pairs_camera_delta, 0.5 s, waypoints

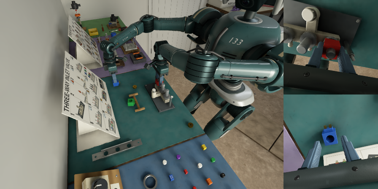R -172 -101 897, 3 70 71, 31 67 -68, 45. L 102 -80 840, 3 70 71, -33 -67 67, 32. Base. Camera 617, -3 -70 -71

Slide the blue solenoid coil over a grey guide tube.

R: position x=+1 y=+21 z=+23 rotation rx=+0.5 ry=+0.3 rz=+0.4 grip=-5 | L: position x=+0 y=+0 z=+1 rotation rx=-0.1 ry=+0.0 rz=+0.0 grip=+15
